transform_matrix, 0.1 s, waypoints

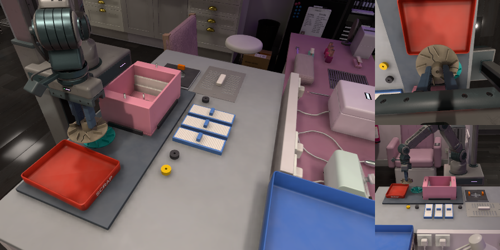R 424 -407 1000, -1 1 -100, -100 0 1, 23. Base. Camera 803 -760 1399, -24 72 -65, 94 35 5
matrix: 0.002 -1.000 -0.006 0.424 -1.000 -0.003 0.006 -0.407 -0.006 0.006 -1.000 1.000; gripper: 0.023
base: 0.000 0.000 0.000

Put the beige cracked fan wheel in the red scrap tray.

matrix: 0.008 -1.000 -0.005 0.419 -1.000 -0.008 0.006 -0.466 -0.006 0.005 -1.000 0.961; gripper: 0.000
